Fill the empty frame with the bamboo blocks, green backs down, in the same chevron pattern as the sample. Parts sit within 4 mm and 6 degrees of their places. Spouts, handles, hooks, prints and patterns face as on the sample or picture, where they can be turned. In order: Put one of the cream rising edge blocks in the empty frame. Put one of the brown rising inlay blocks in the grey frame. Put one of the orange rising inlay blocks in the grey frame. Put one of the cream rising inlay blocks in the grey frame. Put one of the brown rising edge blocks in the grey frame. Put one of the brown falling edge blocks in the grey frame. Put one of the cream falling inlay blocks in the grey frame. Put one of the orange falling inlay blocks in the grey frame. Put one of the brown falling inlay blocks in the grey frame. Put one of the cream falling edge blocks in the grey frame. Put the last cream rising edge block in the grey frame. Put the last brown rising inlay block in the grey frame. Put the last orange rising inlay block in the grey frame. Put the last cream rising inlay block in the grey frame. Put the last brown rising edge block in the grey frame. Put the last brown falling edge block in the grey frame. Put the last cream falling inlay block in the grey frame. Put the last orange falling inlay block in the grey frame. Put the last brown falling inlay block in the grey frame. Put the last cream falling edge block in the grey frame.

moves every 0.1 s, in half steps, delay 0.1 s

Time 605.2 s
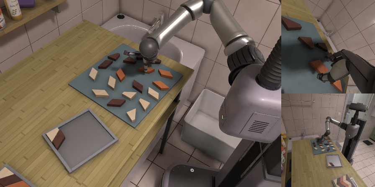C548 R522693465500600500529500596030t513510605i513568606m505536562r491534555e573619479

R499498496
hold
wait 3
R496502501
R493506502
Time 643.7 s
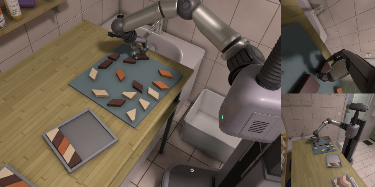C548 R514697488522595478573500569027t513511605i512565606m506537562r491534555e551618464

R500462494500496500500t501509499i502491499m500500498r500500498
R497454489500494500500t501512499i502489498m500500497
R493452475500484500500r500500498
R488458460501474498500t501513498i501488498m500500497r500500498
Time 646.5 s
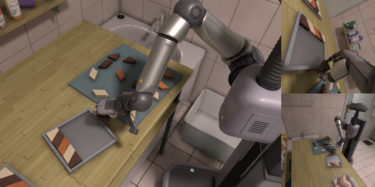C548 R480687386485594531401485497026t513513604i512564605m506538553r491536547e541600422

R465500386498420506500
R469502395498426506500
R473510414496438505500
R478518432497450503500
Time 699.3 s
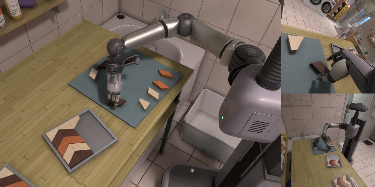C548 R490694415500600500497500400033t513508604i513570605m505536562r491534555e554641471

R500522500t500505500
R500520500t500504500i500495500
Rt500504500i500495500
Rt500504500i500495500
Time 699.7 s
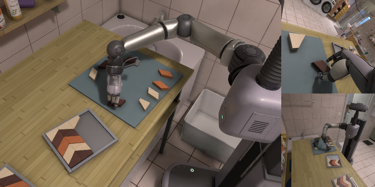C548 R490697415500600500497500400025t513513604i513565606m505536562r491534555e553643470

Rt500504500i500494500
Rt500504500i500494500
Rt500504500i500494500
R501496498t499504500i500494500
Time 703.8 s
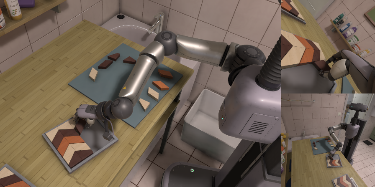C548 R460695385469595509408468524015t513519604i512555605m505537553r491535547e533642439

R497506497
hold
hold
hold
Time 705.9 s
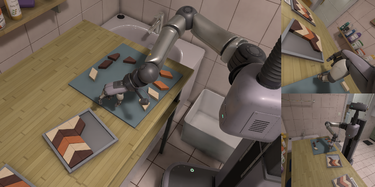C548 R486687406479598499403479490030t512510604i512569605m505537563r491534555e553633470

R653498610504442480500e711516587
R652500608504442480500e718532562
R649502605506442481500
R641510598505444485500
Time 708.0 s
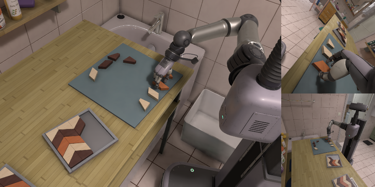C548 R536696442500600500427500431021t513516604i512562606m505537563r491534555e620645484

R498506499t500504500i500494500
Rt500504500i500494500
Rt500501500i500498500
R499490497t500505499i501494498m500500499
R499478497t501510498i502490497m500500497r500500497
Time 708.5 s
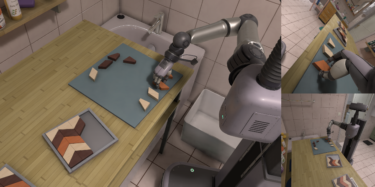C548 R536697442500600500427500431016t513519605i512557606m506537563r491534555e620645484

R496464494t501512497i502488496
R489456490499504502500m500500497
R474454477499510502500t501512497i501489497m500500497r500500498
R458458461497518503500r500500498
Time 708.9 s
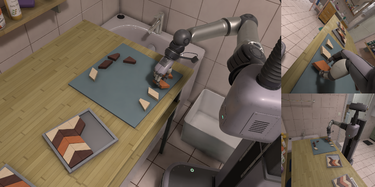C548 R535693442500600500427500432015t513519604i513556605m506537560r491534552e620645484

R436468439496526505500m500500497r500500498
R414478422495536509500
R393488400494544513500m500500497r500501498
R379494385491552514500
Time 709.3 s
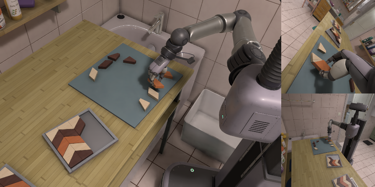C548 R527688435498600499420498441014t513520604i512556605m506537556r491534550e610642487

R370498374491556516500
R366500368492558518500m500501498r500501498e283462449
R363498365493558521500
R363498363493558521500
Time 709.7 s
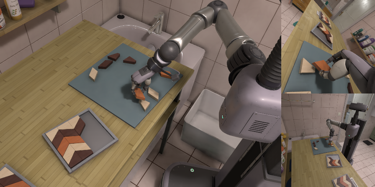C548 R508688418491600498407491465015t513520604i512556605m506537554r491535548e581633485

R361496363495558523500
R365498364495558522500
R375500372498556520500e354520339
R388502384500552519500e385526343
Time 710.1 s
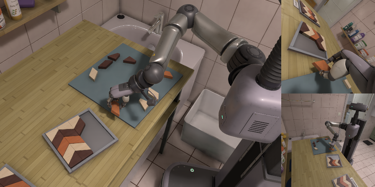C548 R487688399481598500402481494015t513520604i512556605m506538553r491536547e550632467

R407512403501542515500
R426520424503534511500
R448524445501524509500
R465522466500518506500
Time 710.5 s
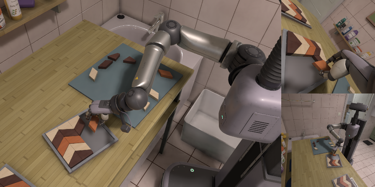C548 R471689383474596505405473517015t513520604i512556605m506538553r491536547e535636445

R481514481501510504500
R490508491
hold
R501500498
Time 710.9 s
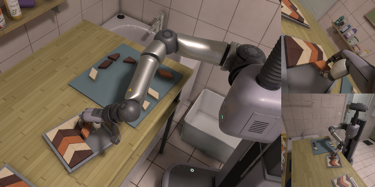C548 R466692378472596507408471524015t513520604i512556605m506538553r491536547e532638437

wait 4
R502498501
hold
hold
R500498500
hold
hold
hold
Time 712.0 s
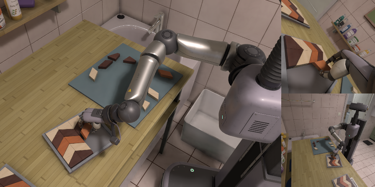C548 R466692379471596508408470524015t513520604i512556605m506538553r491536547e532638437

R501510498503500499500
R499522497
R499528497t500512497
R499526497
R499516496
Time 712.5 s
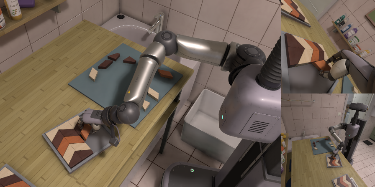C548 R466694379472596509407471524015t513520604i512556605m506538553r491536547e532639436

R497510495
hold
hold
R501500498
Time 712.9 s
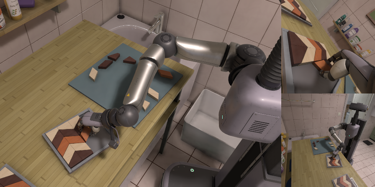C548 R465697378472596509407471524015t512520604i512556605m506538553r491536547e531640435

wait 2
Rt500506499i501494499
R500498500t501500500i500499500
R500496500t500498500i500501500
R498494499t500497500i500503500
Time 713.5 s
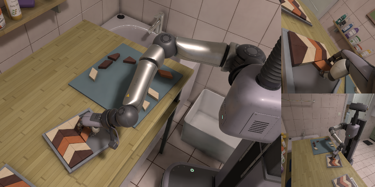C548 R465697378472596509407471524016t512519604i512557605m506538553r491536547e531640435

R501488498t500497500i500504500
R503482499t500493500i500509500m500499502r500499502
R504472501i500509500m500499506r500499504
R503462509503500499500m500498506r500499504e504486514
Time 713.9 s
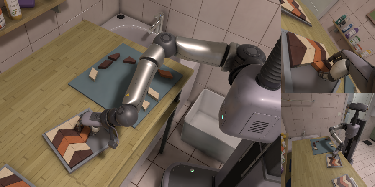C548 R465696378472596509407471524023t513515604i512562606m506538553r491536547e531640435

R500456525503500497500m500499506r500499505
R500458544504500493500m500500504r500499504
R497464568505498491500r500499504
R498474592508498488500m500501502r500500502
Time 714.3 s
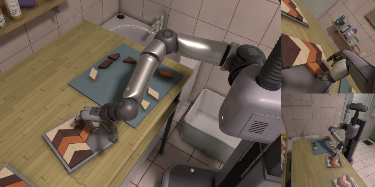C548 R465690381473596510407472524029t512511604i512568605m506536560r491534553e532637438

R495484614509498484500e534478576
R496490629512498481500e539484580
R495496639512498481500e545488582
R496496644513498479500e547486576
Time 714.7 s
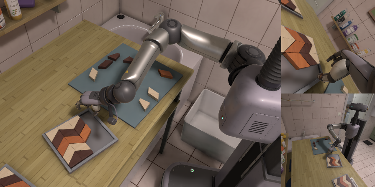C548 R465687399482597515405479521030t513510604i512568605m506537562r491534555e538633451

R495498646513498479500e546488567
R495498646513498479500e544494560
R495500646513498479500
R495504646514498482500
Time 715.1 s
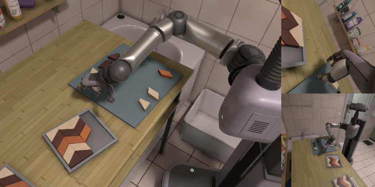C548 R464687419491598520403487519030t513510604i512568605m506537562r491534555e543632459

R494512635512498483500
R496518623511498485500
R497524602511498487500
R497526581510498489500e514514515
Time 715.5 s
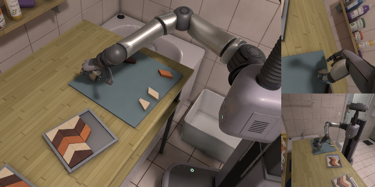C548 R463689440500597526402495517030t513510604i512568605m506537562r491534555e549631466

R499526556
R500522538504500495500
R501514521
R501506511
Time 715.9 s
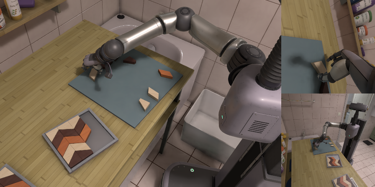C548 R463693452505595530401500516030t513510604i512568605m506537562r491534555e550634468

hold
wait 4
R501498496
R502498494
hold
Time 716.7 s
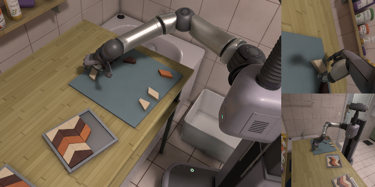C548 R463694453505595530401500517030t513510604i512568605m506537562r491534555e551634468

R501498496
hold
hold
R500508500t500505500i500495500
R498518499503502499500
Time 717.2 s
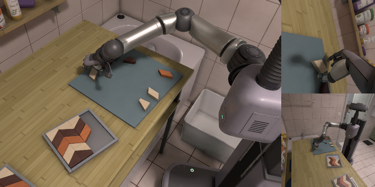C548 R463694453505595530401500517030t513510604i512568605m506537562r491534555e550634468

R498522499t500505500i500495500
R499518497t500504500i500494500
R501510498500500500500t500504500i500494500
Rt500504500i500494500
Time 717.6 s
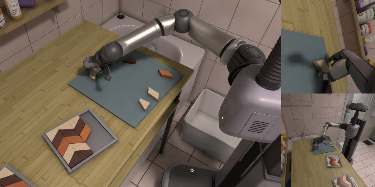C548 R463697453506595531402501517020t513516604i512561606m506537562r491534555e549635467

Rt500504500i500494500
R501496498t500504500i501494500
R501488498t500502500i501496499
R501476498t500506499i501492498m500500498r500500499
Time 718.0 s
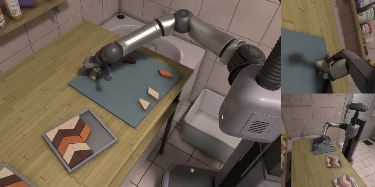C548 R463697453506595531401500517016t513518605i512557606m506537562r491534555e549635467

R501462496500498500500t501511497i502489496m500500497r500500497
R502454492500494500500t501512497
R504452482501484498500t501513497i501488497m500500497
R505456472501472498500r500500498
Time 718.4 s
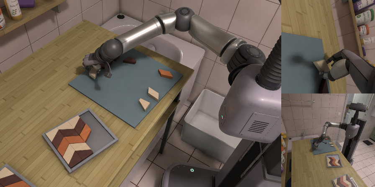C548 R463692452505595531401501516015t513519604i513556605m506537560r491534553e550633467

R507468458499456496500i501488497m500500497r500500498e515494513
R509478446500444494500r500500498
R511488432501430492500
R514494425501420492500m500500498r500501498
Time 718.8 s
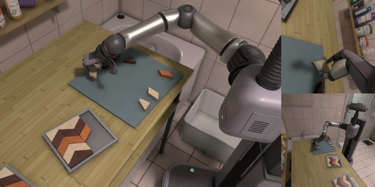C548 R463688446501595531400503493015t513519604i512556605m506537556r491534550e552631469

R514496416502412492500
R515498414502408492500e496508499
R513498414504408493500m500500498r500501498e490510493
R513498414504408493500e485518489
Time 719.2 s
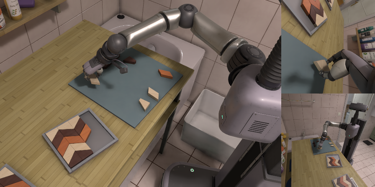C548 R465687433490595530417509446015t513519604i512556605m506537554r491535548e552631469

R513498414506408494500
R515498414506408494500
R514498416508406494500
R512498416508406496500
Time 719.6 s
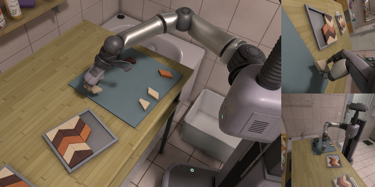C548 R467687421481594527446513417015t513519604i512556605m506537553r491536547e550633467

R512498416509406499500e461524458
R513498414509406499500
R515500414508408501500
R514498416510408501500
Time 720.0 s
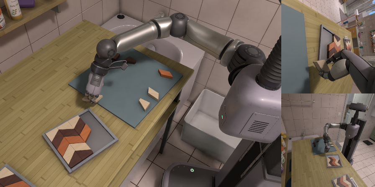C548 R468687409471594519492518402015t513519604i512556605m506537553r491536547e544636461

R514498416510408503500
R512498416510408503500e458514428
R512498416509406505500
R512500416507406504500
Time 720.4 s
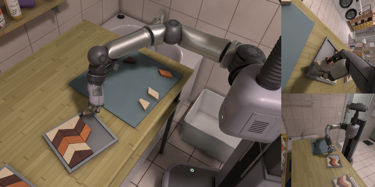C548 R470687394463593506543523413015t513519604i512556605m506537553r491536547e536638449

R512498418506408506500
R514500418506410506500
R512500424506414508500
R510504430506422508500
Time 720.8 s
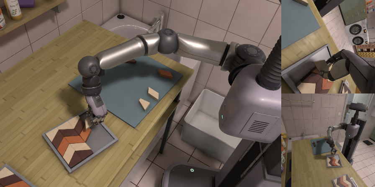C548 R471687382461592491577528443015t513519604i512556605m506537553r491536547e531639435

R508512442504434508500
R507518454503448505500
R507522466501462503500
R505522478501476503500e497516470
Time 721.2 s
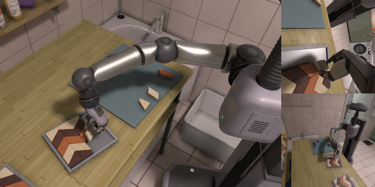C548 R472689374462591481590531468015t513519604i512556605m506537553r491536547e530639426

R504514487501486503500e500516485
Re501512496
hold
hold
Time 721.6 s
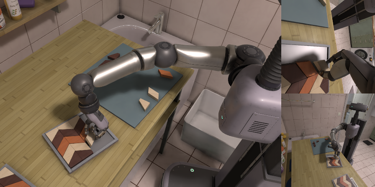C548 R473692372463590478592532476015t513519604i512556605m506537553r491536547e529641423

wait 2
R504500499500498500500
R504504499499498502500
R506514500
R504524499
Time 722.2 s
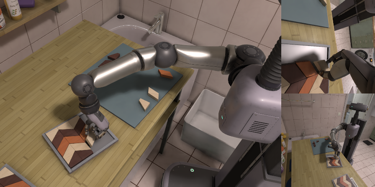C548 R473692372463590478592532477015t513519604i512556605m506537553r491536547e529641423

R503528499
R501526498
R499518497
R497510497
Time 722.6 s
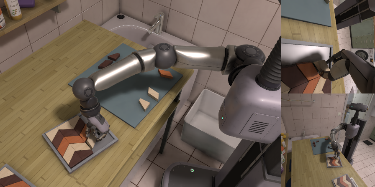C548 R473696372462590478592532477015t513519604i512556605m506537553r491536547e529643423

R497506497
hold
hold
hold
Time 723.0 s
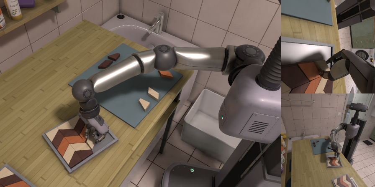C548 R473697372462590478592533477015t513519604i512556605m506537553r491536547e529644422

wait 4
R500500500
hold
hold
hold
Rt501506499i501494499
R500498500t501500500i500499500
